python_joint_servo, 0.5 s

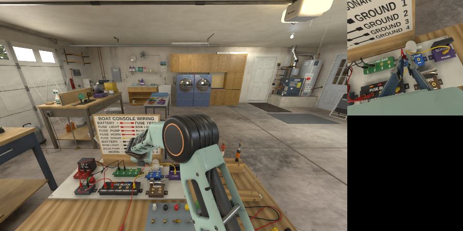R joints -24 36 15 93 -60 35 80, 636 301 146, 61 -1 -79, -1 -100 1, 11. Torso joints 324. Base. Camera 13 136 681, 94 1 -34, 1 -100 0
arm.servo_j([-0.417, 0.624, 0.267, 1.617, -1.041, 0.604, 1.402])
arm.gripper.move(0.011)
torso.move(0.324)
base.move(0.000, 0.000, 0.000)

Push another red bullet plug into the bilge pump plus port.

arm.servo_j([-0.436, 0.637, 0.185, 1.692, -1.143, 0.502, 1.520])
arm.gripper.move(0.000)
